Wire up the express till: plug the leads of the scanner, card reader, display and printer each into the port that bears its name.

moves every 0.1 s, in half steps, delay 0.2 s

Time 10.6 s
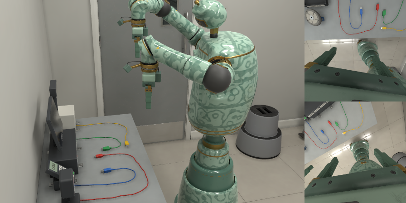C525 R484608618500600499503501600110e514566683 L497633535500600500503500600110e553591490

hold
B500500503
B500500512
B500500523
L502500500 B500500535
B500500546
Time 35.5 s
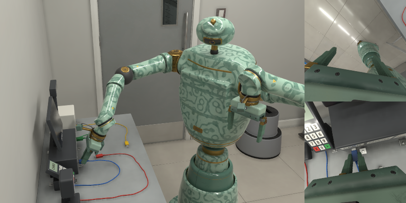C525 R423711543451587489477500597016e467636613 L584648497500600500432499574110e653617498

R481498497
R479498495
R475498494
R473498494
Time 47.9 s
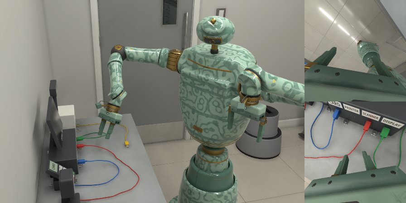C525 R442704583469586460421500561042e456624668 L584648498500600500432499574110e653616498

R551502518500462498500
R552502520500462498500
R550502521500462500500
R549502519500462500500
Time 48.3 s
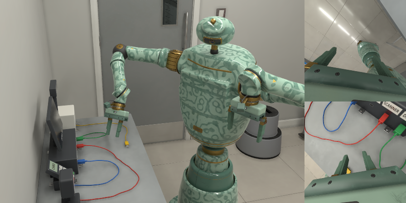C525 R452704587481587454407500537042e458625676 L584648497500600500432499574110e653617498

R549502519500462500500
R543502518500466498500
R537502517500472498500
R528500512500480500500e502490502
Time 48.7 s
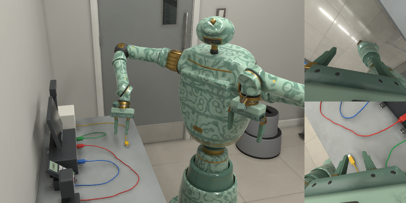C525 R463705591494587450401499510042e460625681 L584648497500600500432499574110e653617498

R517500507500486500500e500482498
R509500505e499486496
hold
hold
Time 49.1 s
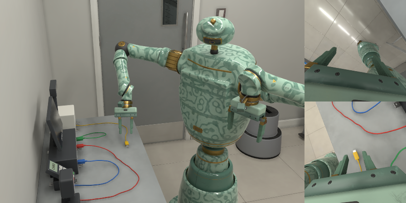C525 R468705593501586450400500497042e460623683 L584648497500600500432499574110e653617498

hold
R502524502500502500500
R504548501500504500500
R504552501500504500500
R502542502
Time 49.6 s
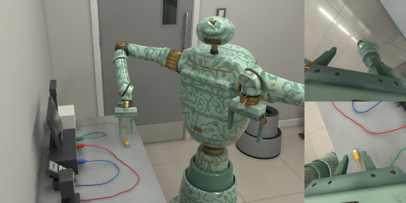C525 R468707593501587450400500497042e460623682 L584648497500600500432499574110e653617498

R500534502
R500528502
R500516502
R500506500
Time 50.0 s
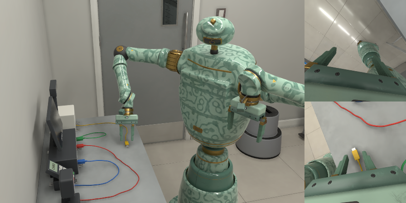C525 R468717593500587450400500499042e459628679 L584648497500600500432499574110e653617498

hold
R502500500500500500460
R500498502500500500460
R500498502500500500472
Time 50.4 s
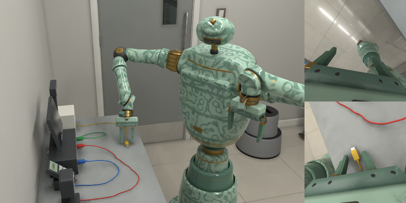C525 R468719593500587450400500499042e459629678 L584648497500600500432499574110e653617498

hold
hold
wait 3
R500476500
R498452498500502500500
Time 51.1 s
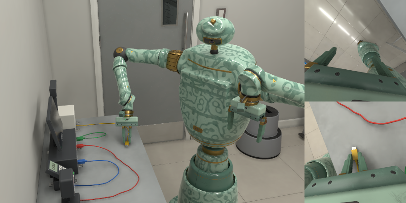C525 R468719593500587450400500499017e459629678 L584648497500600500432499574110e653617498

R488444490500512500500
R479452481500522500500
R471470472500532500500
R465486467500536500500
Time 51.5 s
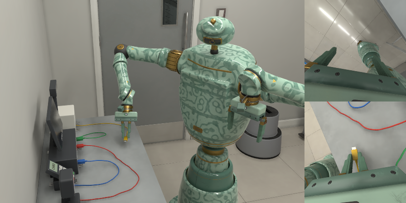C525 R467710592498587450400500505017e459626681 L584648497500600500432499574110e653617498

R462494465500536500500
R463496467500536502500e490514463
R465498469500538502500
R465500469500538502500
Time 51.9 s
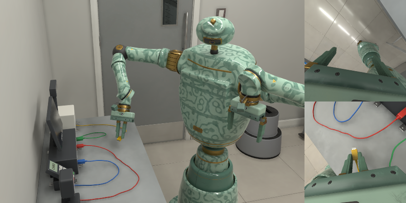C525 R459707585486587452404500529017e458626675 L583648497500600500432500574110e653617498

R465498469500538500500
R465498469500536500500
R463498469500536502500
R463498469500538502500
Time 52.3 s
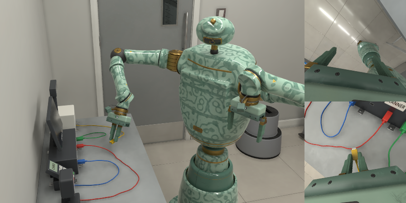C525 R452707579473587458416500555017e456628667 L583648497500600500432500574110e653617498

R465498471500538500500
R467498471500536500500
R465498471500536502500e501494443
R463496471500538502500e503492443
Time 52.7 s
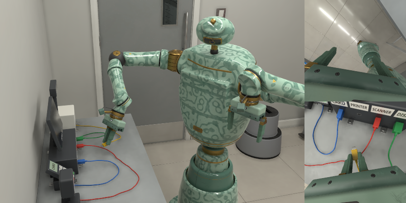C525 R444707572463587467434500575017e455629656 L584648497500600500432500574110e653617498

R465496471500538502500e506498444
R467498471500536502500e508504446
R465500473500534502500e510506448
R463502473500532500500
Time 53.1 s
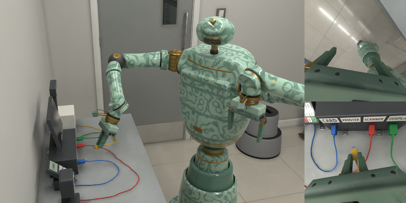C525 R437707566455587479457500590017e455628644 L584648497500600500432500574110e653617498

R460508478498524500500
R457512482498514500500
R457514486500506502500
R464514489
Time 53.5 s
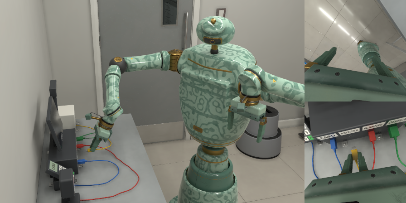C525 R429708561452587488476500597017e458630634 L584648497500600500432499574110e653616498

R479508495
R494502499498500500500
hold
hold
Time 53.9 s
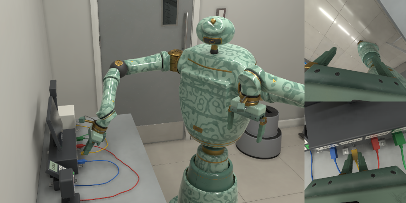C525 R422710559451587489477499597017e459633630 L583648497500600500432499574110e653616498

R498496500
R496494501
R494496499
R492498499
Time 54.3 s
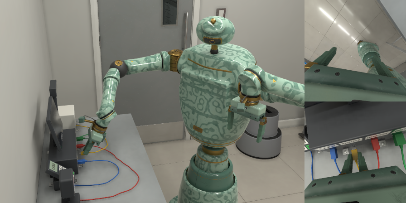C525 R422710559451587489477500597017e459633631 L584648497500600500432499574110e653616498

R490500498
R490498498
R488498498
R486498498
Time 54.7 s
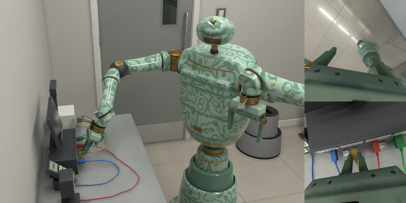C525 R420710559451587489477500597017e459634630 L584648497500600500432499574110e653616498

R488498498
hold
hold
R486498498
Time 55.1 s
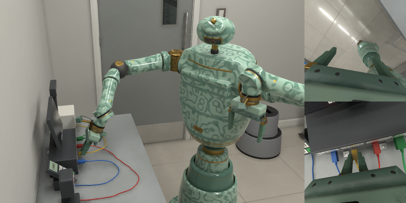C525 R420710559452587489477500597017e459634630 L584648497499600500432499574110e653616498

R481498497
R477498495
R473498496
hold
hold
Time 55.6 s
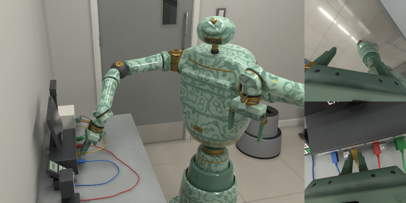C525 R419710558453588489477500597017e459634629 L584648498499600500432499574110e653616498

R490498500
R496498501
R500498502499500504500
R503498504
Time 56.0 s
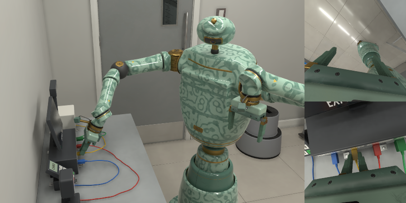C525 R418710558453588489477500597017e459634629 L584648497499600500432499574110e653616498

hold
hold
R502498502500500500517
hold
